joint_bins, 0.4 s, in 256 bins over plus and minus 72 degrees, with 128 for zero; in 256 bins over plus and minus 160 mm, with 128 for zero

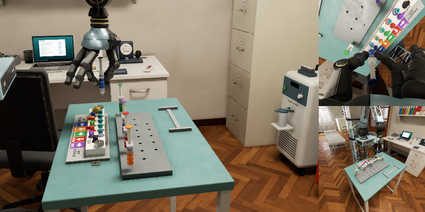R joints 5 13 -11 130 1 40 137, 496 -129 177, -5 -2 -100, -90 -44 5, 13, tips 0 -20 176, 30 108 169, 0 16 178, -30 108 169. Torso joints 524. Camera 395 -1228 466, 25 91 -34, 96 -27 -1

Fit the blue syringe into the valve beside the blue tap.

122 133 121 133 137 119 169 0 128 128 128 128 128 128 128 128 128 128 128 128 128
